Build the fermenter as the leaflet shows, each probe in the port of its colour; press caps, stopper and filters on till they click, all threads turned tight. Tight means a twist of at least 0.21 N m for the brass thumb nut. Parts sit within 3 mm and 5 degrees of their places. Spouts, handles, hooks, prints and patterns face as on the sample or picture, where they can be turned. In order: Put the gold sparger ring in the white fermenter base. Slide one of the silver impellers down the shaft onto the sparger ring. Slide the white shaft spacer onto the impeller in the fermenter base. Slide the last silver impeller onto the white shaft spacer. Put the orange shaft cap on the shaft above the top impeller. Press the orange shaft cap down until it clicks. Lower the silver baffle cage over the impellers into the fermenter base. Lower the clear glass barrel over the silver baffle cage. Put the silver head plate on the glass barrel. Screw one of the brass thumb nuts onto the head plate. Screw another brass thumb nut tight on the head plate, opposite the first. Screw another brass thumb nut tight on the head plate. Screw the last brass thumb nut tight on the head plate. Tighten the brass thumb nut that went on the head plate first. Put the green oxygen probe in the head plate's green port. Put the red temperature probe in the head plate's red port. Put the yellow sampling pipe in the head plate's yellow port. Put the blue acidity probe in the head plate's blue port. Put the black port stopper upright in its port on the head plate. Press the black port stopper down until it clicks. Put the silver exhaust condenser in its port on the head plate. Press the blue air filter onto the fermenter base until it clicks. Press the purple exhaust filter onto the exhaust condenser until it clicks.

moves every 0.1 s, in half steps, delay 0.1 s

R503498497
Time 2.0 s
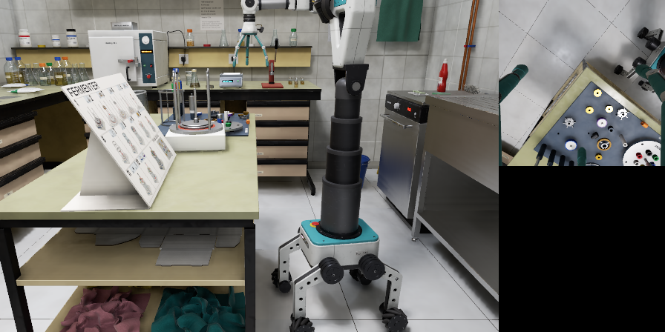C518 R507518746500600500513500401175t500404700i583548700m417548700e595442758

R503492497e503474497
R503478497e498430490
R501462499e497386483
R503452497e491364477
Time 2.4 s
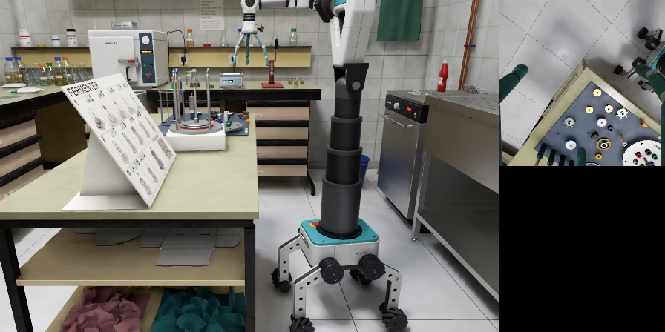C518 R507516746500600500513500401175t500404700i583548700m417548700e595439758

R501458496e488370475
Re487398476
R500488497
hold
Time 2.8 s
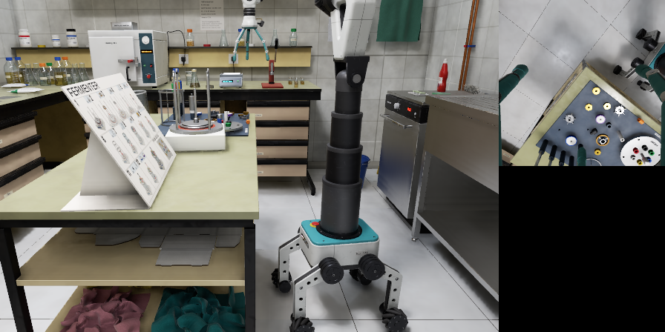C518 R507511746500600500513500401175t500404700i583548700m417548700e594418754

hold
hold
hold
R503494497
R503488497
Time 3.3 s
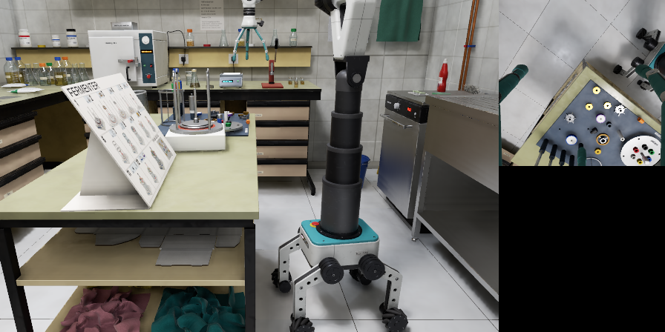C518 R507511746500600500513500401175t500404700i583548700m417548700e593415753

R503476497
R503456497
R501440496
R501440499
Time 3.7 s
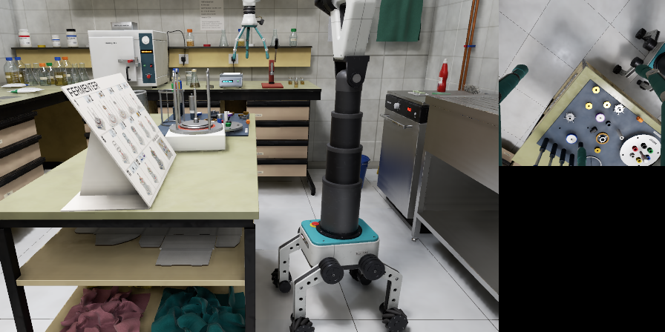C518 R507508746500600500513500401175t500404700i583548700m417548700e594414753

R501452499
R501470499
hold
hold
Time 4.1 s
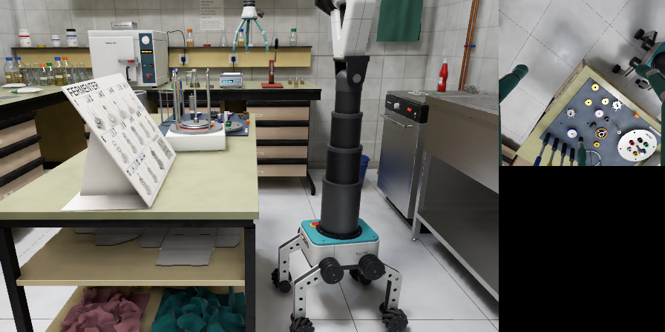C518 R507500746500600500513500401175t500404700i583548700m417548700e595411752

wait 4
R504496496
hold
hold
hold
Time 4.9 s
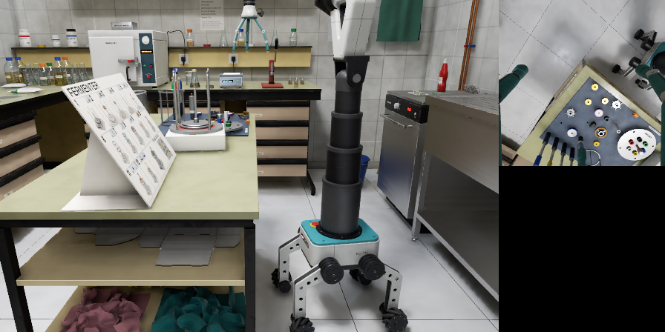C518 R507499746500600500513500401175t500404700i583548700m417548700e595411751

R503496497
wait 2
B500500503
B500501513
B500502528
B500503542
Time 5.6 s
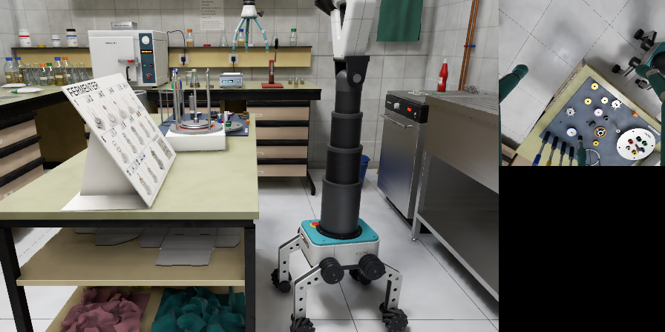C518 R506499744500600500514500401175t500404700i583548700m417548700e594411751

B500503555
B500504565
B500504573
B500504577
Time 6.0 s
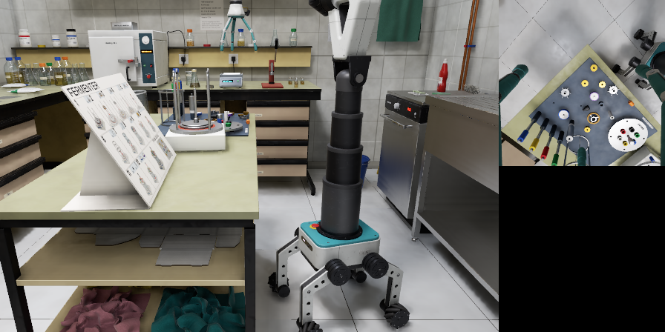C518 R488499728500600500528500404175t500404700i583548700m417548700e574411747

B500504578
B500504576
B500504571
B500504562
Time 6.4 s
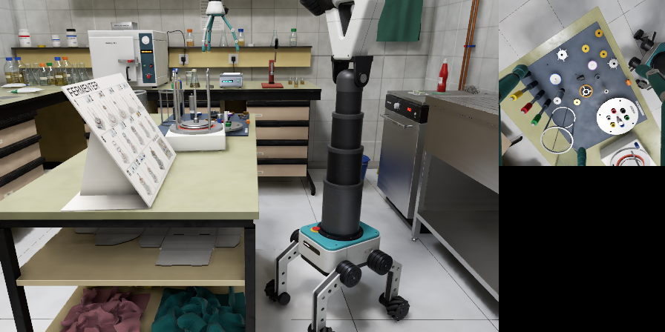C518 R466499698500600500549500413175t500404700i583548700m417548700e546411736

B500503551
B500502538
B500501524
hold
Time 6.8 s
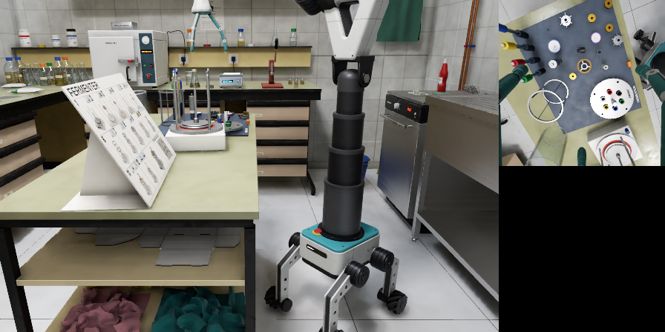C518 R455499675500600500561500421175t500404700i583548700m417548700e528411725

hold
hold
hold
hold
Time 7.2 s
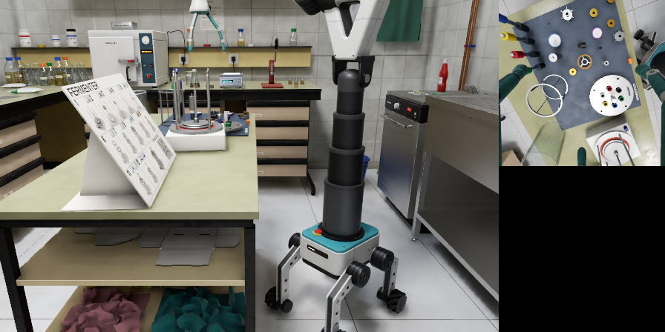C518 R454499673500600500563500422175t500404700i583548700m417548700e526411724

hold
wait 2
R503496500
R506496503e500510506
R509494506e504516510
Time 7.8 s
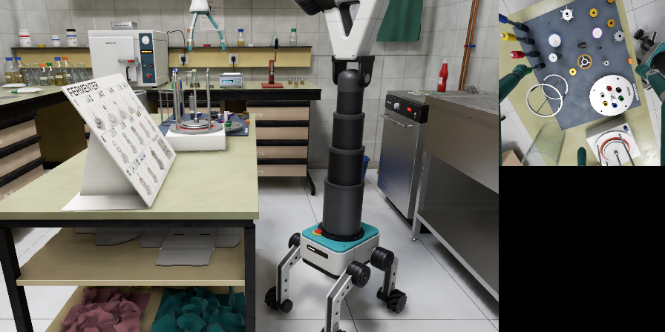C518 R454499673500600500563500422175t500404700i583548700m417548700e526411724

R510492510500502500500e507524515
R513490513499502499500e510530518
R514488514e510538521
R516488515499502499500e512546525
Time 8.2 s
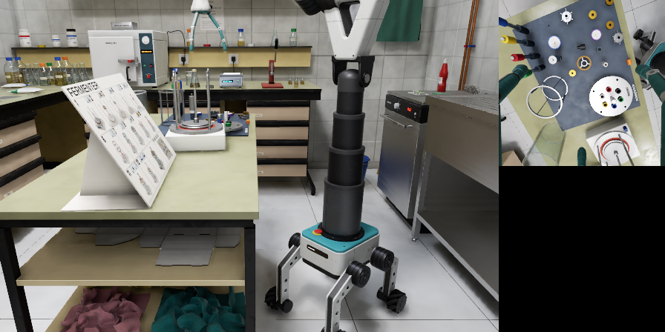C518 R455498675500600500562499422175t500404700i583548700m417548700e528413726

R517488517e512550525
R517488517499502499500e512552525
R519488515e510556524
R519488512499500499500e505564521
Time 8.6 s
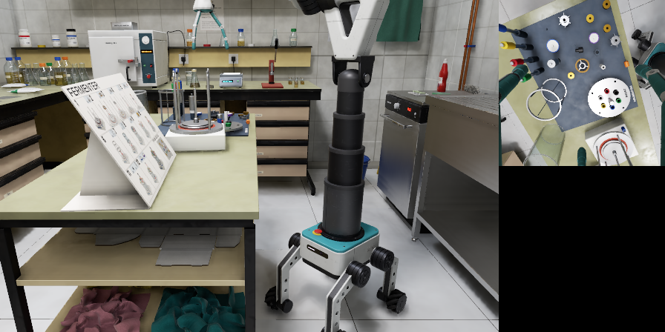C518 R458497678501600498561498421175t500404700i583548700m417548700e530420730

R517488511e502566518
R516486507e497566514
R513486507e492564509
R511484503e489562506
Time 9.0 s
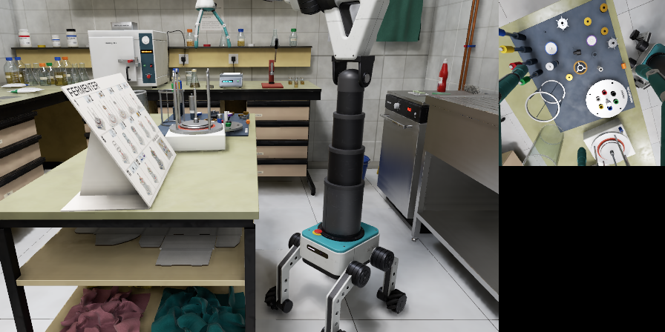C518 R460495680501600498561498421175t500404700i583548700m417548700e531430733

R510484501e490554504
R508484500503498500500e486550500
R507484498e483546497
R506482497e486538497
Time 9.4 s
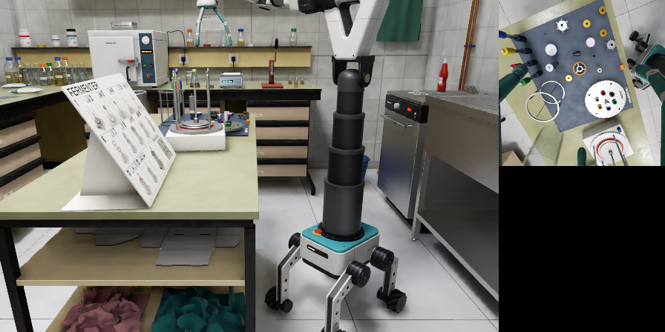C518 R461493680501600498562498421175t500404700i583548700m417548700e530440734

R503482497501498501500e489532497
R503484497e487530496
R503486497e491522497
R503488497501500501500e491520497
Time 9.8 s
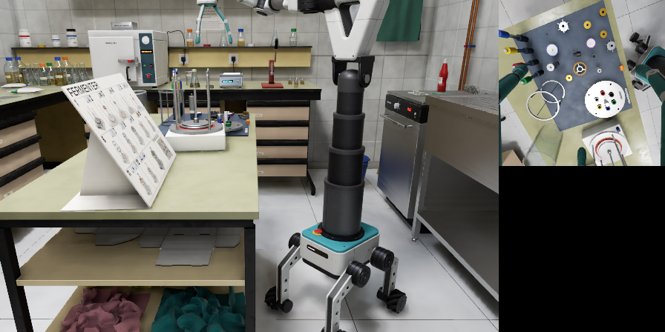C518 R462490680501600499562499422175t500404700i583548700m417548700e527446734

hold
hold
hold
hold
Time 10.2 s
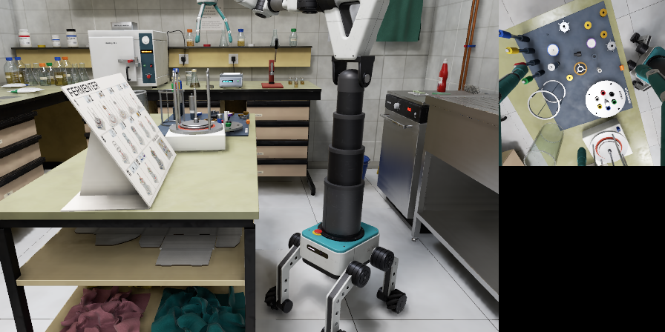C518 R461490680500600499562499422175t500404700i583548700m417548700e526448733

R503508500501496501500t500504500i497498500m503498500
R503524500501492501500t500509500i492495500m508495500e516490507
R503556500501484501500t500512500i490494500m510494500e526484511
R504584499500476500500t500511500i490495500m510495500e526488511
R503616500500468500500t500511500i490495500m510495500
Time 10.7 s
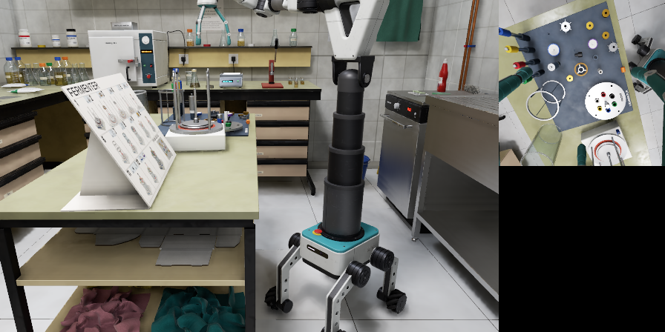C518 R461493680500600500565500424161t500413700i575543700m425543700e528447734

R501634499500462500500t500511500i490495500m510495500
R503636500500462500500t500511500i491494500m509494500
R504622499500466500500t500511500i491494500m509494500
R504592499500474500500t500511500i491494500m509494500e501506501
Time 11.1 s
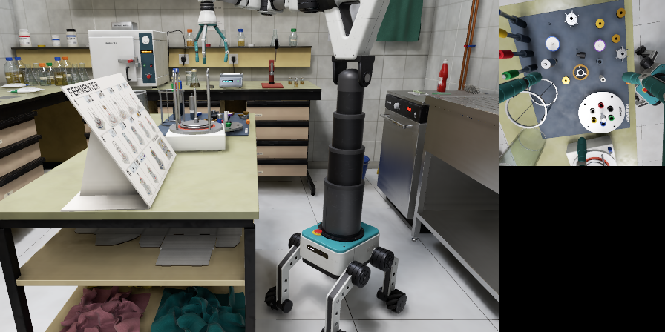C518 R461513680500600500579500438133t500427700i563537700m437537700e531446735

R504564499499482501500t500511500i490495500m510495500
R503534497500490503500t500501500i499500500m501500500
Rt500513500i484491500m516491500
Rt500502500i499499500m501499500
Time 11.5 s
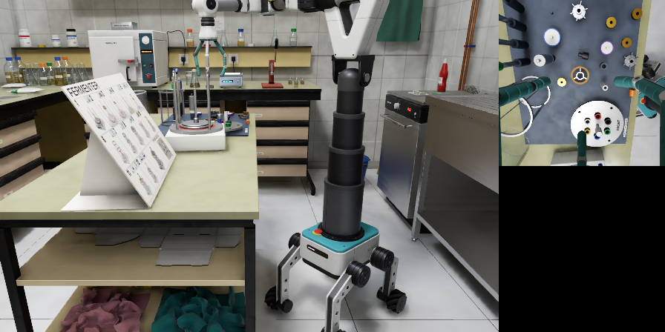C518 R461527680500600500586500448109t500440700i553531700m447531700e531447735

R501498499500500500500t500504500i497498500m503498500
hold
hold
R501508499t500505500i496498500m504497500
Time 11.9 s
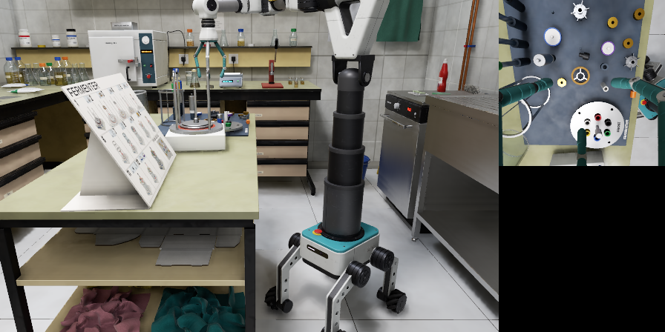C518 R461527680500600501586501449100t500444700i549528700m451528700e531447735

R501524499t500510500i491495500m509495500
R501554499t500511500i490494500m510494500
R500582497t500512500i490494500m510494500
R499612499500502500500t500512500i490494500m511494500e473510488
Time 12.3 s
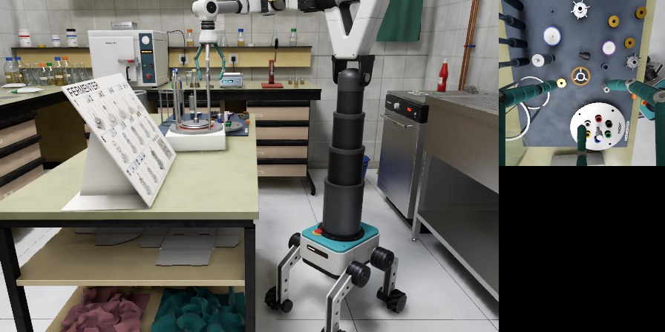C518 R461531680500600501586500449082t500453700i542524700m458524700e531446735

R497630497t500512500i489494500m511494500
R499632499t500513500i489494500m511494500
R499618499t500506499i494496499m506496499
R500590500t500520494i476486492m525486492
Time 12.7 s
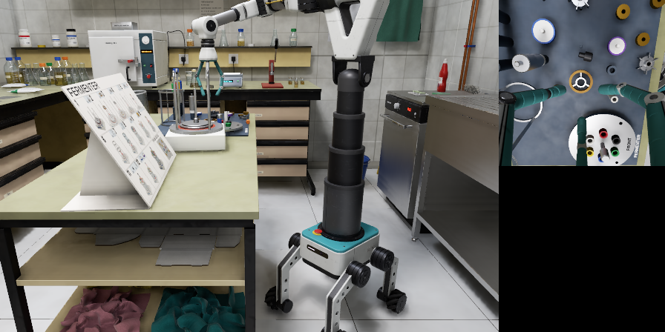C518 R460550680500600501586500448053t500468700i529517700m471517700e526448733

R503562500t500501500i497498500m503499500
R503532500t500512497i485492496m514492496
Rt500491503i510506504m489506504
hold
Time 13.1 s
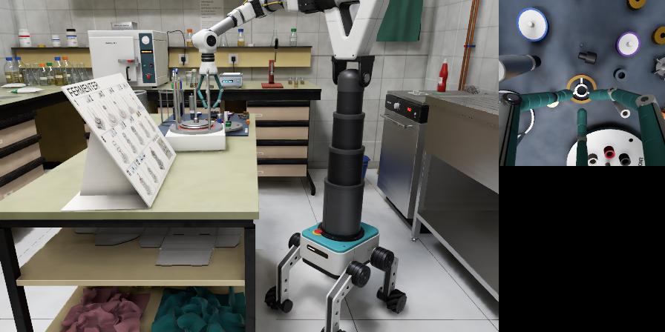C518 R460563680500600501585500448028t500478698i517510698m483510698e521448730

hold
hold
hold
R501512499
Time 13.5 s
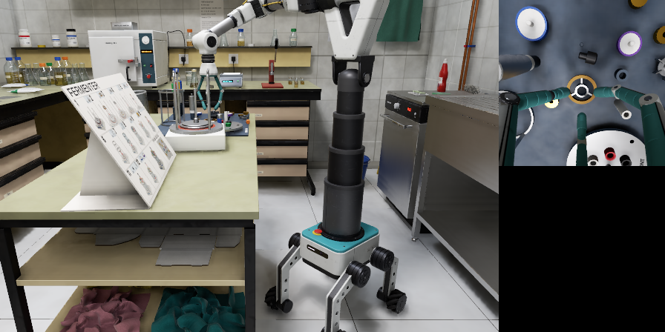C518 R460564680500600501585500448042t500472699i523514700m477514700e521448730

R501526499
R503546500
R503554500
R504550499
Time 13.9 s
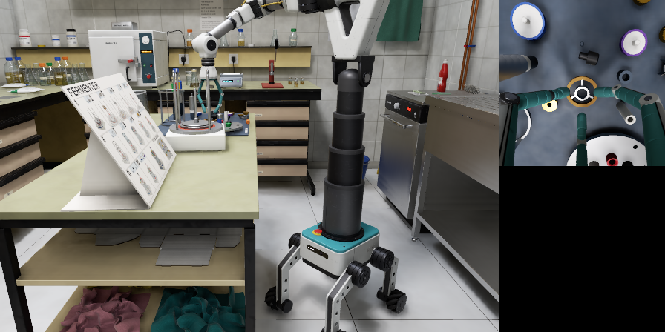C518 R460569680500600501585500448042t500472699i523514700m476514700e519449729

R503538497
R503522500
hold
hold
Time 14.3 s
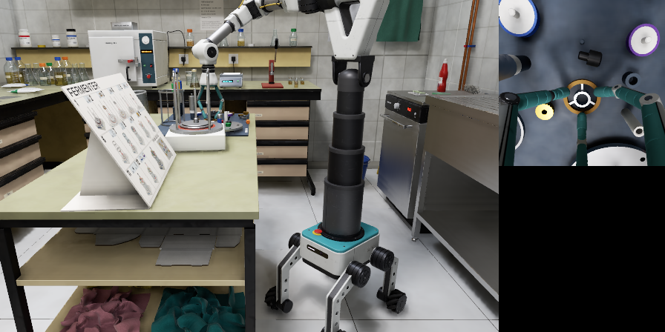C518 R460574680500600500585500448041t500472699i524513699m477513699e516450727

hold
hold
hold
hold
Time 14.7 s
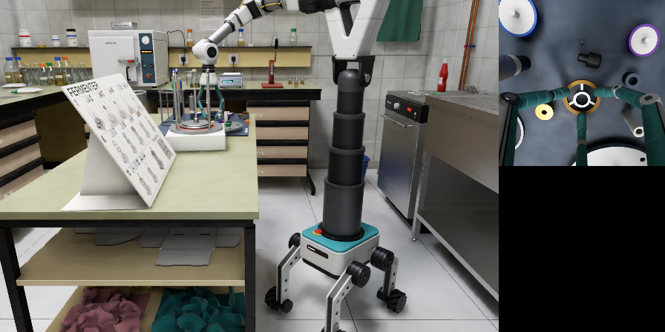C518 R460574680500600500585500448041t500472699i523513699m477513699e516450727

hold
R503500500
R503496500t500503500i498499500m502500500
Rt500505500i496498500m504498500
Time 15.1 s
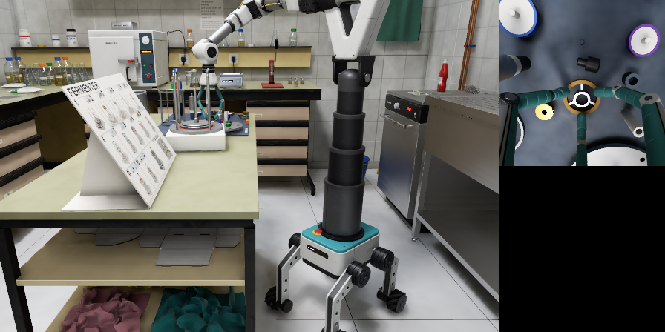C518 R460574680500600500586500448041t500472699i523513699m477513699e516450727

hold
Rt500505500i496498500m504498500
Rt500501500i499499500m501499500
Rt500506498i492496498m507496498
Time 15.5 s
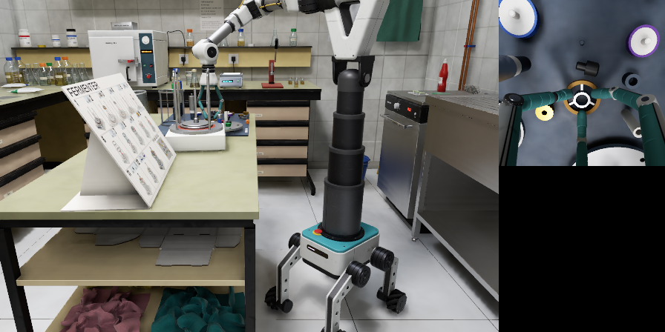C518 R460574680500600500585500448031t500479699i519511699m481511699e516450727

Rt500511496i486492495m514492495
Rt500501500i499500500m501500500
Rt500503500i496497499m503498500
Rt500502500i496497499m503498500
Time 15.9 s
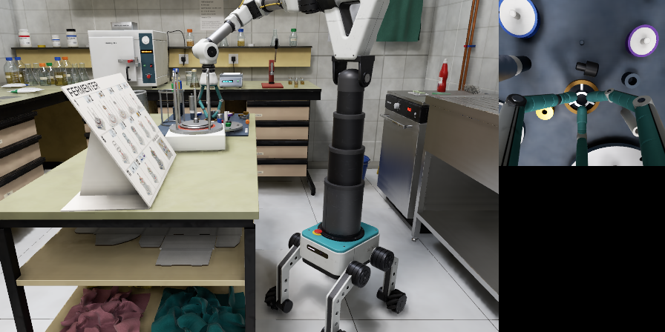C518 R460574680500600500585500448017t500484698i513508697m488507697e516450727

R503504500
Rm505497499
R503508500t500501501i497498500m502499500
Rt500499502i499499501m499500501
Rt500498501i500500501m498501501
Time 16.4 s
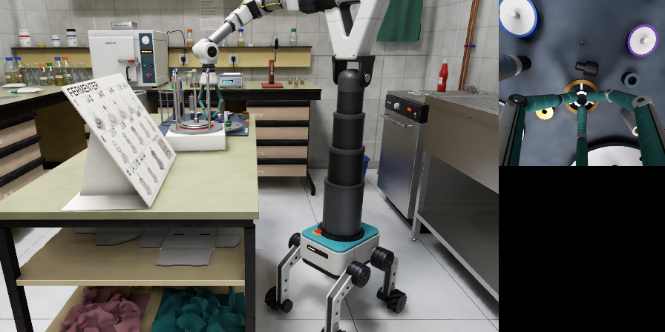C518 R460574680500600500585500448014t500487697i512507697m489506697e516450727

Rt500497501i501501501m497501501
Rt500498500i499500500m499500500
Rt500503499i494496498m505497498
Rt500508498i488493496m511494496
Ri487493496m511493496
hold
Rt500508498m511493496
hold
R503508500500502500500
Re497506500
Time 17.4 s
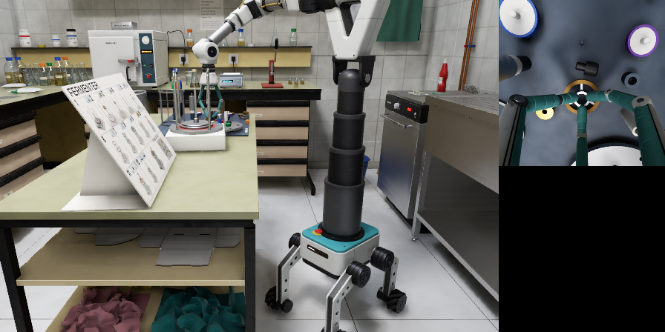C518 R460574680500600501585501448013t500487697i512507697m489507697e516450727

hold
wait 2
R503506500
R503502500
R503500500
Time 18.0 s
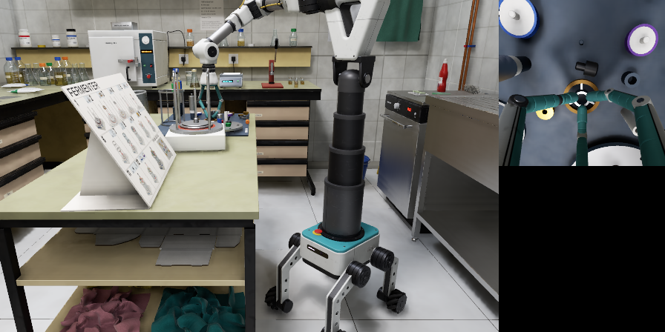C518 R460574680499600500585501447013t500487697i512507697m489507697e516450727

R503498500
Rt500504499i491495497m507496498
Rt500497501i500499500m499500501
Rt500493502i505503502m494503502
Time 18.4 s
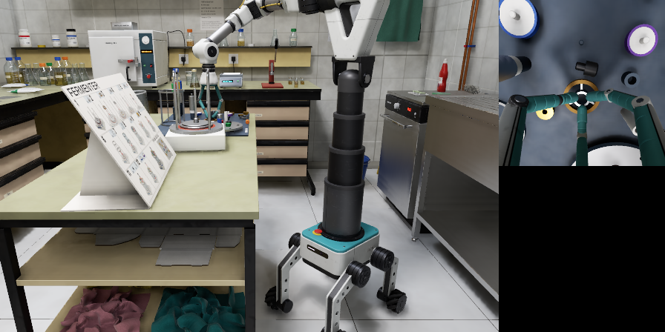C518 R460574680500600500585500447013t500487697i512507698m489507697e516450728

R501498499t500492502i506503502m492504502
R501498499t500491502i507504502m491505502
Rt500496501m496502501
Rt500499500i501501500m499500500
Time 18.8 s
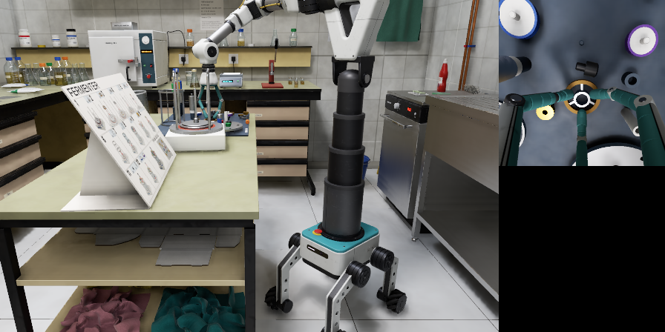C518 R460574680500600500585500447030t500478700i518510700m481511699e516450728

Rt500501500i499500500m501499500
R504500499t500502500
R504502499
R504506499
R503506500
hold
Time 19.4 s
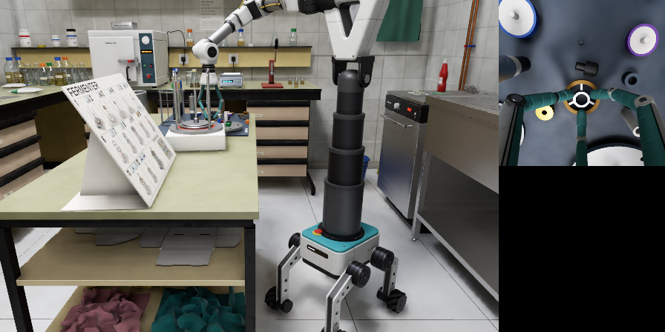C518 R460574680500600500585500447028t500480700i518511700m482510700e516450727

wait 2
Rt500504500i498498500m502499500
Rt500506500i496497500m504498500
Rt500506500i496497500
Rt500500499i500500499m500501500
